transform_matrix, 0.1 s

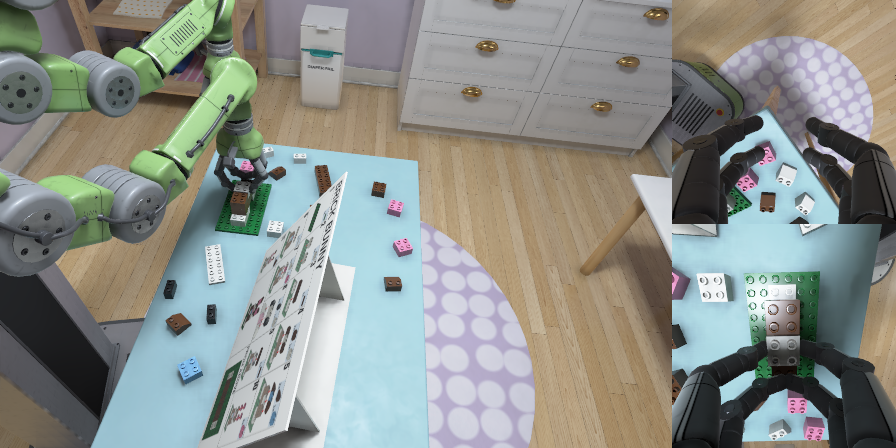R 336 234 786, 0 0 -100, -97 23 0, 24, tips 19 -20 145, 18 20 146, -18 6 140, -18 -4 140. L 299 488 811, 0 0 -100, 73 68 0, 43, tips 18 29 146, 18 -29 147, -18 -28 146, -18 29 146. Base. Camera 389 -518 1498, 14 64 -75, 99 -14 7
right matrix: -0.231 -0.973 -0.004 0.336 -0.973 0.231 -0.003 0.234 0.004 0.003 -1.000 0.786; gripper: 0.024; thumb: 0.019 -0.020 0.145; index: 0.018 0.020 0.146; middle: -0.018 0.006 0.140; ring: -0.018 -0.004 0.140
left matrix: -0.679 0.734 -0.001 0.299 0.734 0.679 0.003 0.488 0.003 0.002 -1.000 0.811; gripper: 0.043; thumb: 0.018 0.029 0.146; index: 0.018 -0.029 0.147; middle: -0.018 -0.028 0.146; ring: -0.018 0.029 0.146
base: 0.000 0.000 0.000

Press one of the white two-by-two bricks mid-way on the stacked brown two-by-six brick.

right matrix: -0.232 -0.973 -0.004 0.337 -0.973 0.232 -0.003 0.234 0.004 0.003 -1.000 0.785; gripper: 0.010; thumb: 0.018 0.014 0.127; index: 0.018 -0.026 0.116; middle: -0.018 -0.022 0.121; ring: -0.018 0.024 0.121
left matrix: -0.679 0.734 -0.001 0.299 0.734 0.679 0.003 0.488 0.003 0.001 -1.000 0.811; gripper: 0.042
